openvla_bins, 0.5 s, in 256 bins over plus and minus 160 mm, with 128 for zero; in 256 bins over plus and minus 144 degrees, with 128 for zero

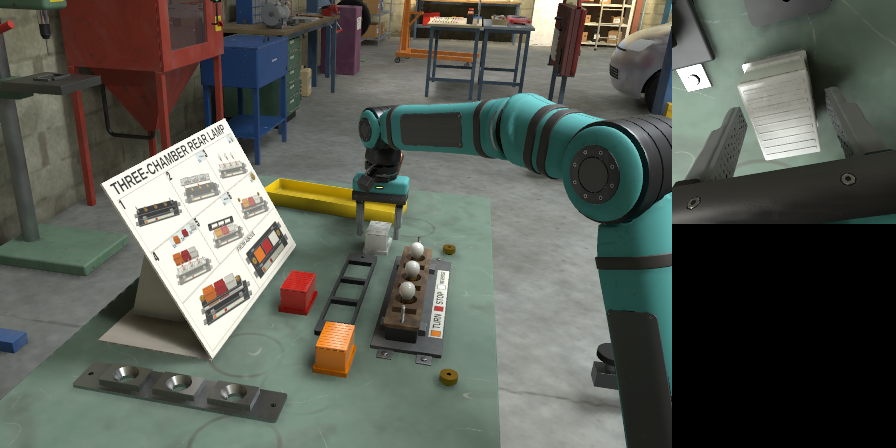R 90 15 1277, -2 92 39, -97 -11 19, 66. Camera 546, 3 -92 -39

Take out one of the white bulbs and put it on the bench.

133 91 68 128 128 128 137
